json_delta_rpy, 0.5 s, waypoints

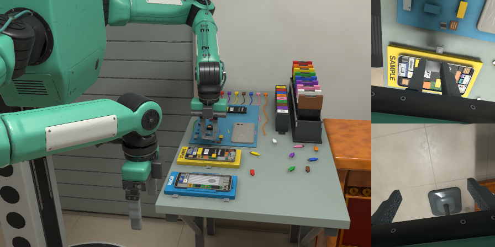R 395 -360 148, 0 0 -100, 0 100 0, 110. L 460 161 64, -1 1 -100, 100 1 -1, 25. Base. Camera 626 -1062 666, -18 89 -41, 98 18 -3

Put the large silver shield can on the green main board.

{"right": {"position": {"x": -0.2, "y": -0.6, "z": 0.2}}, "left": {"position": {"x": 38.4, "y": -186.0, "z": -0.4}, "rotation": {"roll": -0.2, "pitch": -0.2, "yaw": 0.0}, "grip": 0.20}}
